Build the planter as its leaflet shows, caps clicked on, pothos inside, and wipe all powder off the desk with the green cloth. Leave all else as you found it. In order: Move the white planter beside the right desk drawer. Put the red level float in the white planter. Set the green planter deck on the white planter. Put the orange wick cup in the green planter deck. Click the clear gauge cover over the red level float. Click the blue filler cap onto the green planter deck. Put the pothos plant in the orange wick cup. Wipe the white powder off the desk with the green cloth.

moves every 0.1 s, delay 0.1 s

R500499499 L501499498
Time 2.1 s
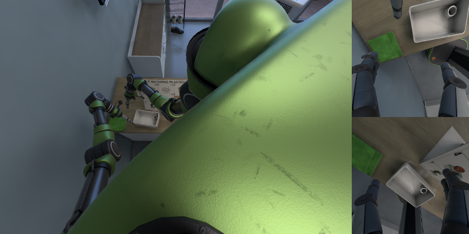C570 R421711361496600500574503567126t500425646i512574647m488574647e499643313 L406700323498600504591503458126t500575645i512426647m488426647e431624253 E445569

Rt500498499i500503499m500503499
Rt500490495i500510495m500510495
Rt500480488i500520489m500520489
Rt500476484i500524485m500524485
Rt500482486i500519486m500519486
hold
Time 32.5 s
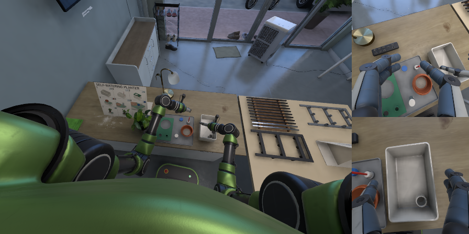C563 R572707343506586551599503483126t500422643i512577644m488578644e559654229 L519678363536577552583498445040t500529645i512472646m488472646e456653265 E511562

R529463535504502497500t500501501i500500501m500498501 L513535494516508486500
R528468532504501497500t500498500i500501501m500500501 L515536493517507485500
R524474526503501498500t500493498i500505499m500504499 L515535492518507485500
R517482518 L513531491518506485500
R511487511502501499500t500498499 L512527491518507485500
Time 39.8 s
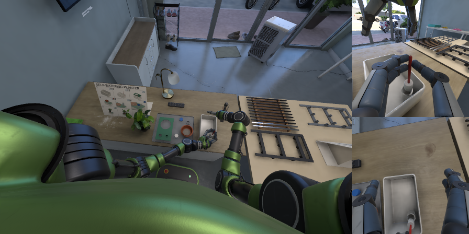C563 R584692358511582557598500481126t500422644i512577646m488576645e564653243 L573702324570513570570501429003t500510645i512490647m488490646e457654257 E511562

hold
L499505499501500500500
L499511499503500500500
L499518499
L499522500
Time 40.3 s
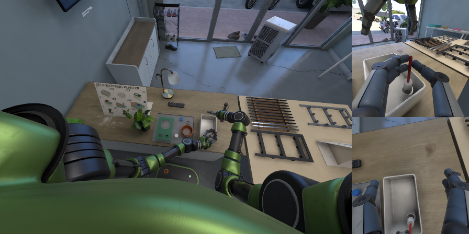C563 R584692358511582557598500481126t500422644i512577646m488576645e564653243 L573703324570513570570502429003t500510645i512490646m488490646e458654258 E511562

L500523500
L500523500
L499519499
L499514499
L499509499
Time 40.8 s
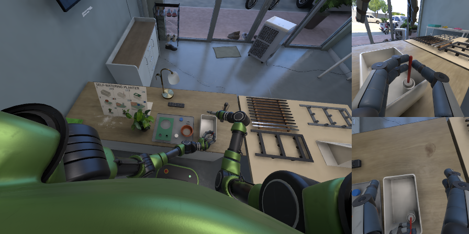C563 R584692358511582557598500481126t500422644i512577646m488576645e564653243 L573712324570511570570503429003t500510645i512490646m488490646e463653261 E511562

hold
hold
hold
hold
Lt500498499i500502499m500502499
Lt500499500i500501500m500501500
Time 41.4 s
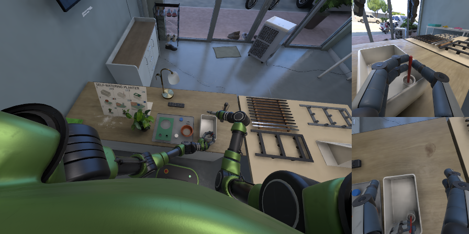C563 R584692358511582557598500481126t500422644i512577646m488576645e564653243 L573714324570511570570503429003t500510645i512490646m488490646e465652262 E511562

Lt500501500i500499500m500499500
Lt500502500i500498500m500498500
Lt500503500i500497500m500496500
Lt500504500i500495500m500495500
Lt500510500i500491500m500491500
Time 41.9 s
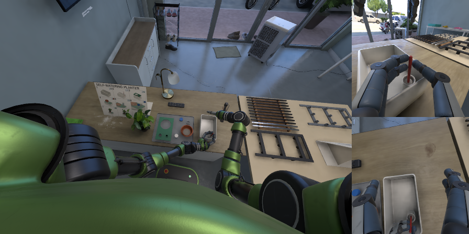C563 R584692358511582557598500481126t500422644i512577646m488576645e564653243 L573714324570512570570503429007t500512646i512488646m488488647e465652262 E511562

Lm500493500
hold
hold
hold
hold
L500488499t500508500i500492500m500492500
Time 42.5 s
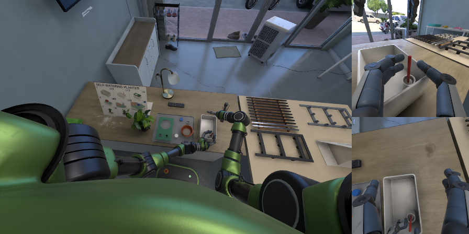C563 R584692358511582557598500481126t500422644i512577646m488576645e564653243 L573714324570512570570503429026t500522646i512479646m488479647e465652262 E511562

L497477499t500516500i500483500m500484500
L482469503t500523500i500476500m500477500
L464469507500501500500t500526500i500473500m500474500
L446482508499502500500t500527500i500473500m500472500
R497500499 L434497507499502500500t500526500i500473500m500477500
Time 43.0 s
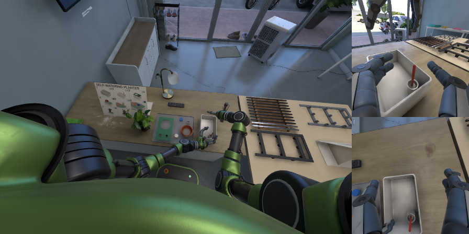C563 R584692358511582557598500481126t500422644i512577646m488576645e564653243 L567706325571512570570503429080t500550646i512452647m488453647e457654258 E511562

R488502498499500500500 L429510502498503500500t500518499m500482499
R475506496497499500500 L427515498499503500500t500509499i500491499
R457510494495499501500 L426516493500503499500m500495499
R442514492493498501500 L426514490501503498500
R432517491492498502500 L425510489503503496500
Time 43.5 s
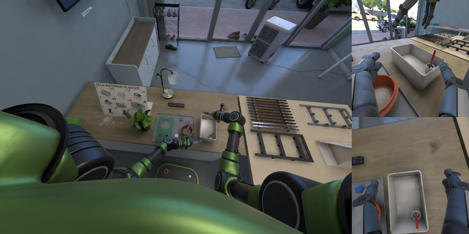C563 R576694357510584554598500482126t500422644i512577646m488576645e563653242 L540709326574513566566502425124t500571646i512430647m488430647e445653246 E511562

R428518491491498502500 L425506489505501494500
R426519492490498502500 L425505491507499494500
R426519492490497502500 L425506492508496495500
R426519491490497502500 L426509494508493498500
R426519489490497502500 L426513493506490500500
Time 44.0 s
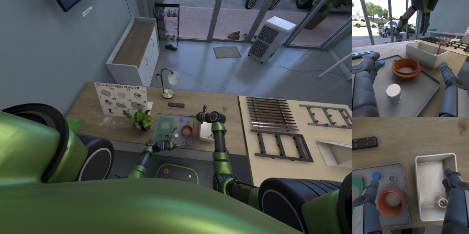C563 R548702354507590543599499484126t500422644i512577646m488576645e561654241 L511712322575504566566503425124t500571646i512430647m488430646e449652235 E511562

R426519488489497503500 L428517492503487502500
R426519489488497503500 L428519490501484503500
R426518491487498503500 L429519489498482503500
R426517492486498503500 L429518488495481503500
R425515491485499504500 L429515490493479502500
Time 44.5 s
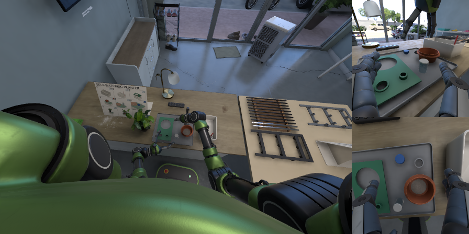C563 R519710350504596528599500488126t500422644i512577646m488576645e557653247 L482719319562504579578507438124t500571646i512430647m488430646e461651236 E511562

R425513489485499503500 L428510493491478501500
R425512486484500503500 L427503498491478501500
R428511483485500502500 L426497501490479501500
R438514483487500502500 L425491504490480501500
R452517485490500501500 L427486505490481501500
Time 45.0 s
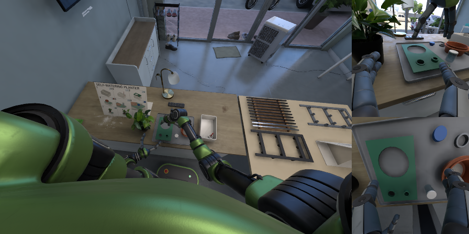C563 R490716345501600507599500488126t500422644i512577646m488576645e547649261 L453722317538516591592502462124t500571646i512430647m488430646e470652244 E511562

R471519489 L436484507492483501500
R486517493 L449485509494486501500
R496511496 L468489511496491501500
L483494512
L494497509
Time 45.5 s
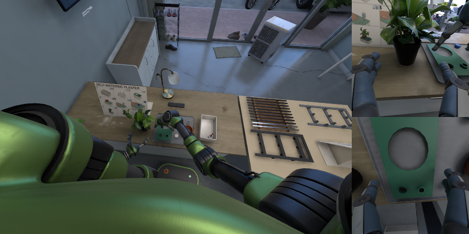C563 R480722341500600500599500488126t500422644i512577646m488576645e541645267 L432718321520526595598500480124t500571646i512430647m488430646e469652248 E511562

L499499505500499500500
hold
hold
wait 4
L501499498
hold
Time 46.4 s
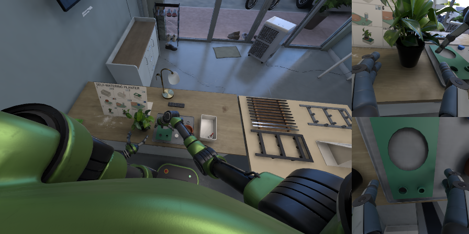C563 R480722341500600501599500488126t500422644i512577646m488576645e541645267 L431717323518526595598500481124t500571646i512430647m488430646e468652248 E511562

hold
L501499499
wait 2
R500507499
R500515499499500500500
R501522499
R501524499
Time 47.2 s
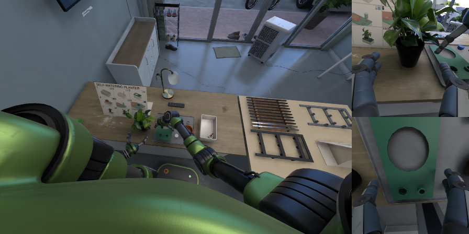C563 R480724341500600500599500488126t500422644i512577646m488576645e540645268 L431717323518526595598500481124t500571646i512430647m488430646e469652248 E511562

R501521500
R501516499
R501509499
hold
hold
